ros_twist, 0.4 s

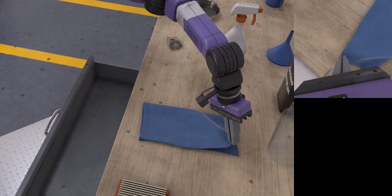R 514 -749 210, 10 -36 -93, -4 93 -36, 4. Camera -37 -1061 972, 40 55 -73, 84 -54 6

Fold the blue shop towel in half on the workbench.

twist: {linear: {x: 0.001, y: -0.018, z: -0.053}, angular: {x: 0.00, y: 0.00, z: 0.00}}
gripper: {position: 0.000}
